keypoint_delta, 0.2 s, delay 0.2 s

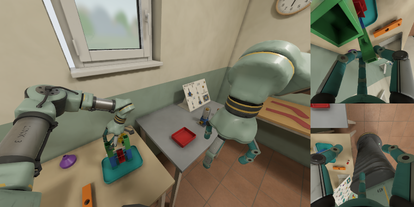R 188 278 196, 0 100 2, 11 2 -99, 104, tips 0 -60 147, 52 30 146, -52 30 147. L -262 482 393, -47 85 -25, 53 5 -85, 17, tips 0 38 146, 6 -2 146, -5 -3 146. Base. Head 12 30. Camera 687, 0 50 87, 100 0 0

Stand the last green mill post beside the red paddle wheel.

R500500500t500499500i500500500m500500500 L500501499512502481487500521t500516500i509493500m493496499 B500500500 E500500
